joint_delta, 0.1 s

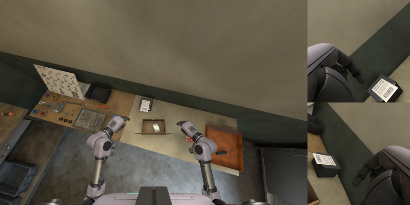R joints -34 8 128 42 -44 -43, 324 -192 265, 30 21 -93, 78 51 37, 21, tips 16 19 124, 22 67 124, 5 44 73, -11 40 65, -27 38 59. L joints -30 8 132 38 -50 -35, 350 194 303, 31 -21 -93, -78 50 -37, 21, tips 16 -19 124, 22 -67 124, 5 -43 73, -11 -40 65, -27 -38 59. Torso joints 773. Base. Head 0 69. Camera 216 0 1020, 36 0 -93, 0 -100 0

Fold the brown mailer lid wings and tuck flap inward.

R484478485557517415505t499499500i501506501m500500501r500500501l500500501 L470474478553535407504t499501500i501494501m500500501r500500501l500500500 B500500500
